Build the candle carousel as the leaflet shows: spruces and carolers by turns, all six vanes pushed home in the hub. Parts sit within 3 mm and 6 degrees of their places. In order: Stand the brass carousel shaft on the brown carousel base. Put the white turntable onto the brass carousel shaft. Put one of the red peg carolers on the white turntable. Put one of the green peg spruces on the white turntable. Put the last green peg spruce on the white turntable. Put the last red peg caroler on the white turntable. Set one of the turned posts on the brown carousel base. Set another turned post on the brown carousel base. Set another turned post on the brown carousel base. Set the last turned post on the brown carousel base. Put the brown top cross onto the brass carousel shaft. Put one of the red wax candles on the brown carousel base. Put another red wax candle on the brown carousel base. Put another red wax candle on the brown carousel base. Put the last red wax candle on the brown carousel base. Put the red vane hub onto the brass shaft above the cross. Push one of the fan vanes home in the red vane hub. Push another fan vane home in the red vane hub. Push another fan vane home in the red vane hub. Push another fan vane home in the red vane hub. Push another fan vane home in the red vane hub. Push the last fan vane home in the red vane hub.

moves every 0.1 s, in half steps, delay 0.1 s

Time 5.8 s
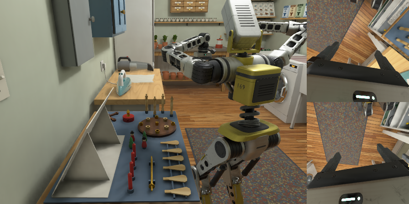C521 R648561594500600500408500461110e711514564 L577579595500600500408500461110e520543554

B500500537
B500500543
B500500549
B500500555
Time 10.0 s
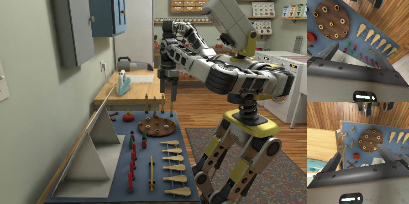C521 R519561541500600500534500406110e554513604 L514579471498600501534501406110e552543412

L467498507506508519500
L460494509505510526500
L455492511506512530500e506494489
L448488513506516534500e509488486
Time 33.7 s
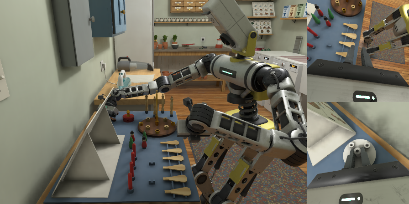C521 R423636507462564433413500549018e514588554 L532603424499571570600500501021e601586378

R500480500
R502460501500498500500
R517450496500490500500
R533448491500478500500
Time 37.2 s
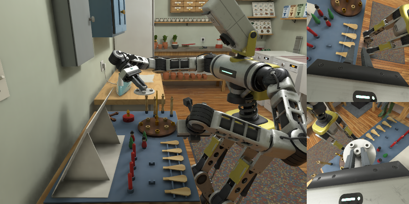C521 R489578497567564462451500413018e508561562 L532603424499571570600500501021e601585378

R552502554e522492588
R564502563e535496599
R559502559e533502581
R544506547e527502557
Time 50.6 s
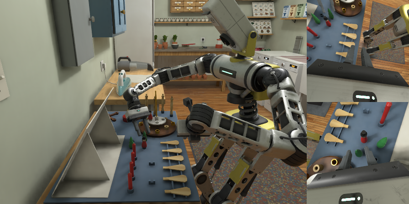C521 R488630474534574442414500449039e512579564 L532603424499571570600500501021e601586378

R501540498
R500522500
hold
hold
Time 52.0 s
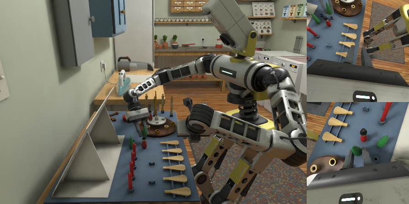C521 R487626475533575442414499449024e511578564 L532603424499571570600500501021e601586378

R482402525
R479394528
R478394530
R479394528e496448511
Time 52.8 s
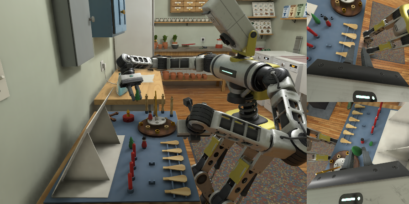C521 R479586488533575442414499449024e510560570 L532603424499571570600500501021e601585378

R524462595
R537496600
R544530594
R548558572
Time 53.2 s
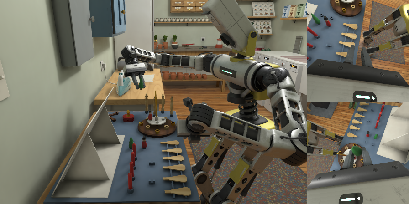C521 R486581510533575442414499450024e519558589 L532603424499571570600500501021e601585378

R549582546
R546596526
R544602514
R543602510
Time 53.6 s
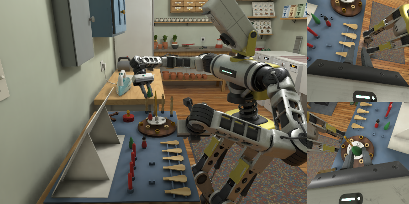C521 R494597517534575442414499449024e526563598 L532603424499571570600500501021e601585378

R541598509
R533582508
R525560507
R514536503
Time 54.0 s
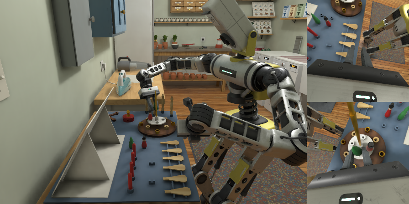C521 R503618519534574442414500449024e532567604 L532603424499571570600500501021e601585378

R506514500
hold
hold
R499500502
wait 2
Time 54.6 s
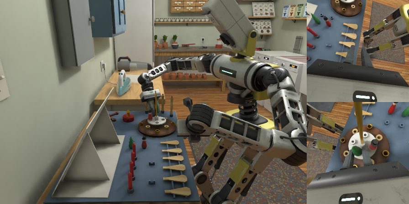C521 R503620519534575442414500449024e533568604 L532603424499571570600500501021e601585378

hold
R499508502501496496500e490498492
R499516504505494493500
R497518501505494493500
R499520502
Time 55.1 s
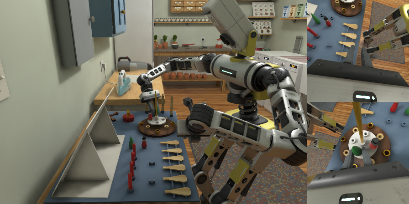C521 R503622520538575445415503447024e530568602 L532603424499571570600500501021e601585378

R502520501
R503518499
R503512499
hold
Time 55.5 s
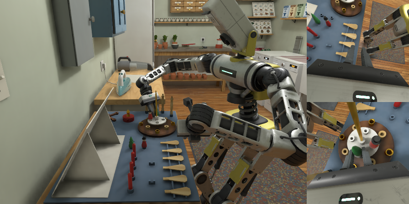C521 R503625520539575446416504446024e530569601 L532603424499571570600500501021e601585378

hold
hold
R500500500500500500514 L500500500500500500518
R500500500500500500510
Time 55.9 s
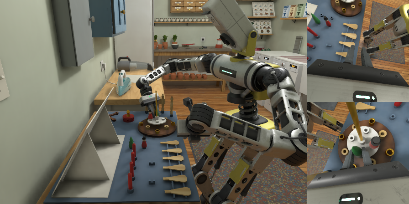C521 R504626520539575446416504446024e530569601 L532603424499571570600500501021e601585378

hold
R500500500
hold
R495490507 L491502507500494500500
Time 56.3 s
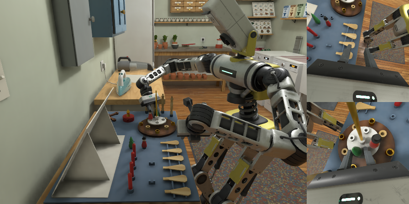C521 R504626520539575446416504446034e530569601 L532603424499571570600500501039e601585378

R489478517 L477506515498488499500
R482466525 L463512524497478497500
R479462528 L451514533495470496500
R479458528 L445518537493466495500
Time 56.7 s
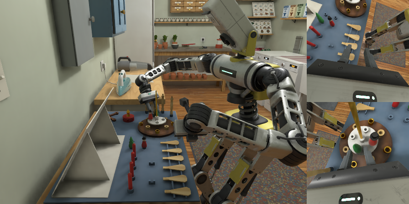C521 R501620523538575446416504446034e531567603 L526605427492572569599498513039e598587380

R480454525 L440518539493464495500
R477448515499500504500 L440518539493464495500
R477442504498500506500 L441518538493464497500
R482448497496500505500 L441518538494462498500
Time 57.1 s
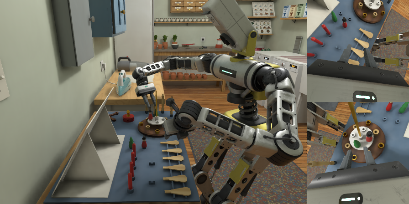C521 R497612528538575445416503446034e532565603 L515608435480576562594496535039e592589382

R489462496497500503500 L441518538495462496500
R493480497 L441518538493464495500
L442516536493464497500
L443518536493462497500
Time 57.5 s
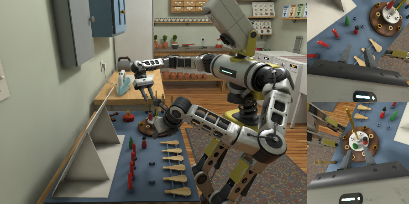C521 R494603527536575444416500446034e531564603 L501612443466580550579495561039e582590389

L443518536493462495500
L443518536493464495500e451510550
L443518536493464495500e452508553
L443518536495462496500
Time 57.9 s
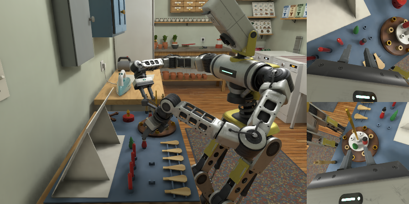C521 R494603527536575444416500446034e531564603 L489616451457583536560496580039e571592399

L444518534493462495500
L447516533493464497500
L451516533494468498500
L462512526496474499500
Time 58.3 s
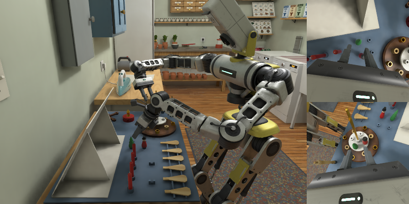C521 R494603527536575444416500446034e531564603 L477620458452586519536499593039e561590412

L475508516496482499500
L486504508498490499500
L495502502
L500500500500500500500
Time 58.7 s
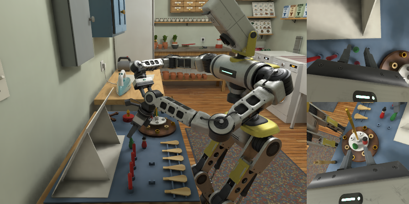C521 R494603527536575444416500446034e531564603 L472621461451587512525500597039e558589416

L500500500
hold
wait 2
L500522500
L500546500
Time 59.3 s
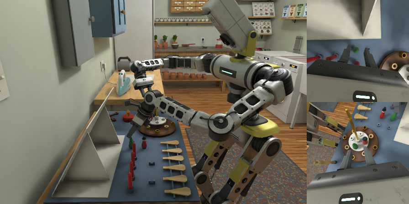C521 R494603527536575444416500446034e531564603 L472623461451586512525500597039e558590417

L501558498
L500556500
L500550500
L500540500
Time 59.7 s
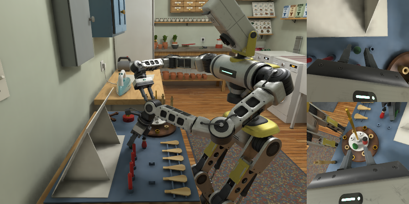C521 R494603527536575444416500446034e531564603 L472633461452587512525500597039e560593418

L500522500
L500506500
hold
hold
L500500500500500500461
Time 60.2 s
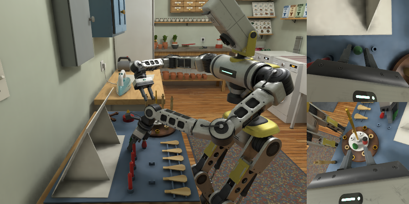C521 R494603527536575444416500446034e531564603 L472637461451587512525500597039e561595418

hold
hold
hold
L500488500
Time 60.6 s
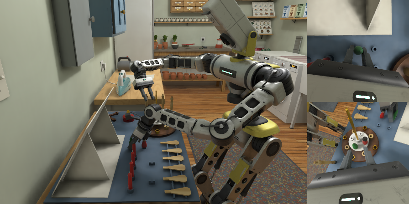C521 R494603527536575444416500446034e531564603 L472637461451587512525500597024e561595418

L500468500
L507454509500506500500
L520456527500518500500
L531464544500530500500
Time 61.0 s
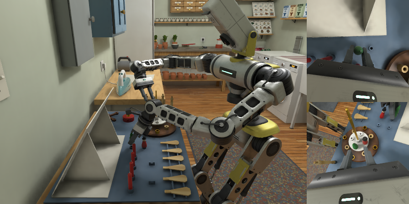C521 R494603527536575444416500446034e531564603 L473629464452586515531500595024e560593417

L538472553501536498500
L541476556501540498500
L543476557500540500500
L543476557500540500500
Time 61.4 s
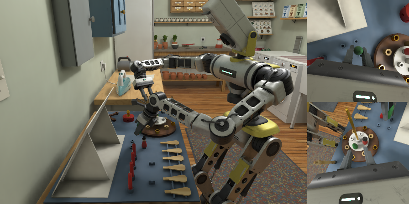C521 R494603527536575444416500446034e531564603 L481625474458587526553500585024e560592416

L543476557500540500500
L543478555501540498500
L543480555501540498500e494500515
L543484557500540500500
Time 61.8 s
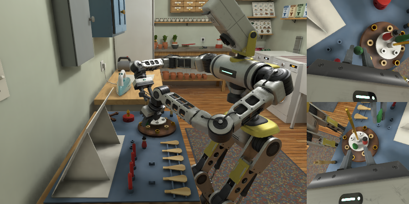C521 R494603527536575444416500446034e531564603 L491619487469587539578500563024e558590418

L543492555500540500500
L543500555500540500500
L542506552501538498500
L535510543501532498500
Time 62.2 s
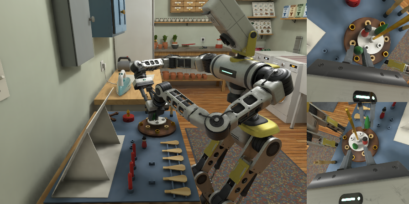C521 R494603527536575444416500446034e531564603 L499618498479587545591500541024e557590421

L527510531501522498500
L516506519502514501500
hold
hold
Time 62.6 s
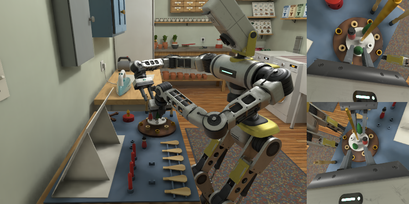C521 R494603527536575444416500446034e531564603 L503620504487586548596500527024e556591424

hold
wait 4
L498508499500498500500
L498516499501496498500
L499520497
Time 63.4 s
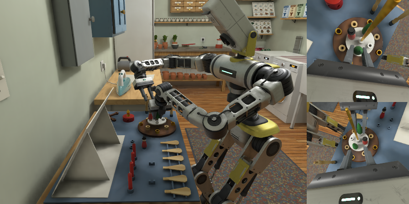C521 R494603527536575444416500446034e531564603 L503621504486586548596500528024e556592424

L501518498
L500516500
L500516500
hold
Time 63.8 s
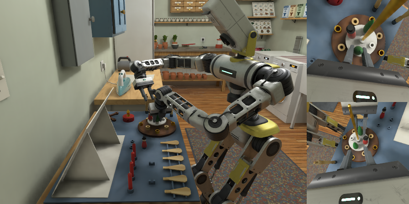C521 R494603527536575444416500446034e531564603 L503625503486586548596499529024e557593424

hold
hold
L500502500500500500515
L500502500500500500510
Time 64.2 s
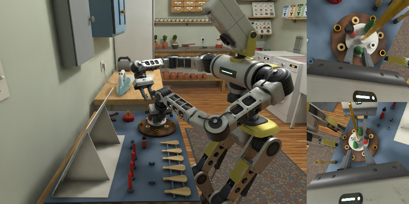C521 R494603527536575444416500446034e531564603 L503626503486586548596499529024e558593424

hold
hold
hold
L501492492
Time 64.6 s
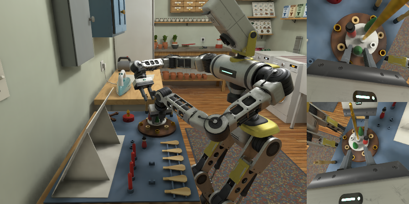C521 R494603527536575444416500446034e531564603 L503626503486586548596499529034e558594424

L503480475
L504468461
L503464452500498500500
L493468444502492501500
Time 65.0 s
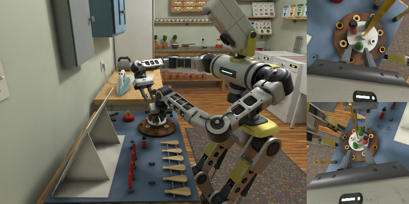C521 R494603527536575444416500446034e531564603 L504622499486586549596499529034e558592420

L480474435506484502500
L466484427509476504500
L455492421511470506500
L450496417512466507500e534514461
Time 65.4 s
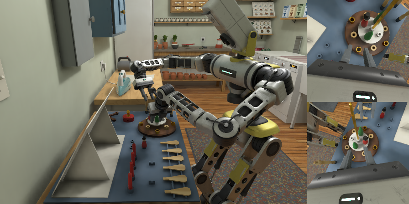C521 R494603527536575444416500446034e531564603 L499616483477584550591500542034e564591408

L449498414512466507500
L454506423510468508500
L461516438510470508500
L474526460508474507500
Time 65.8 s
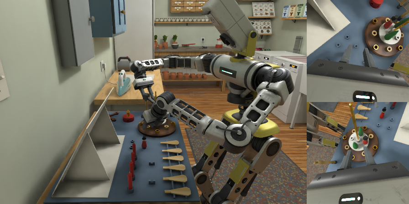C521 R494603527536575444416500446034e531564603 L489617466461578549578500562034e571595402

L487530478505480504500
L496522494503488503500
hold
hold
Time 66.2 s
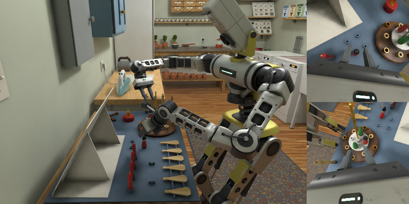C521 R494603527536575444416500446034e531564603 L487621462453575547570500571034e574597402

hold
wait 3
L500522500500500500505
L501544498
L503556499
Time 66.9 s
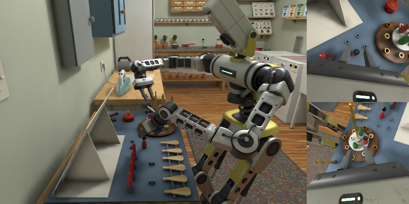C521 R494603527536575444416500446034e531564603 L487625462452575547570500571039e575599402

L500552500
L500548500
L500540500
L500522500
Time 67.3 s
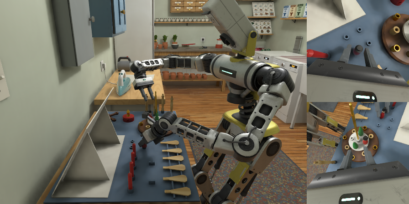C521 R494603527536575444416500446034e531564603 L487635462452575547570500571039e577603404

L500506500
hold
hold
L500500500500500500461
hold
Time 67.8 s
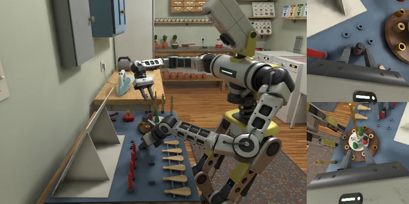C521 R494603527536575444416500446034e531564603 L487637462452574547570500572037e577603404

hold
hold
L500490500
L500470500
L509456510
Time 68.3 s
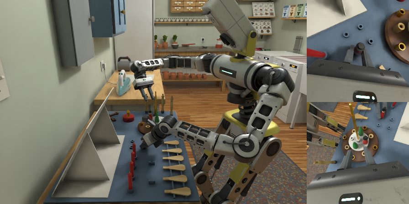C521 R494603527536575444416500446034e531564603 L487637462452574547570500571023e577603404

L526456527500496500500
L544464547500492500500
L560470561500490500500
L568472569500490500500
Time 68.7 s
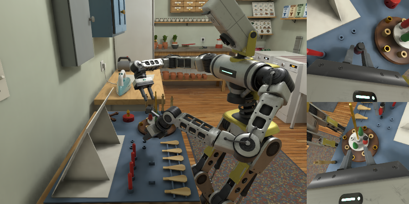C521 R494603527536575444416500446034e531564603 L494627469450574545567500574023e578603403

L571474572501490498500
L569474573501490498500
L569474573500490500500e493526547
L561478576500488500500
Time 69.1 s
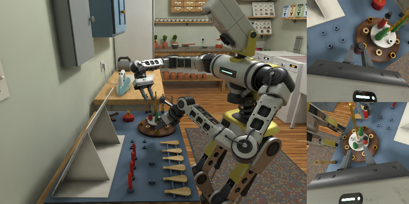C521 R494603527536575444416500446034e531564603 L508621484447574541561500579023e578608410

L549482585500486500500
L524490590500486500500
L496500588500488500500e458494578
L479506571500490500500e450472554
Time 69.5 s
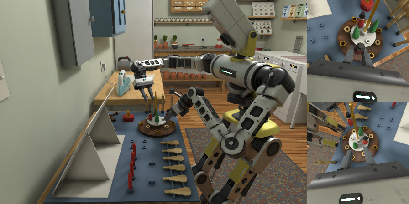C521 R494603527536575444416500446034e531564603 L516618500444574536554500584023e573611422

L475508548500494500500e457466529
L481506527e472474513
Le488488504
L497500501500500500500
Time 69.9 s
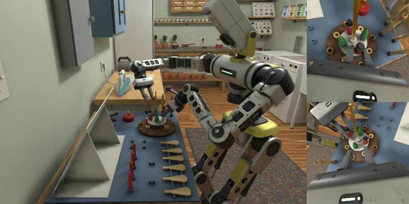C521 R494603527536575444416500446034e531564603 L511620512442574533550500587023e564605430

hold
hold
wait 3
L497508501500496500500e498496499
L496516500500494500500e494494498
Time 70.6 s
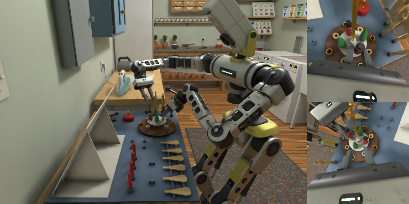C521 R494603527536575444416500446034e531564603 L511620512442575532548500587023e564605430

L497518501e495492496
L500518500e497494492
L503516499e500498494
L501516498e504502495
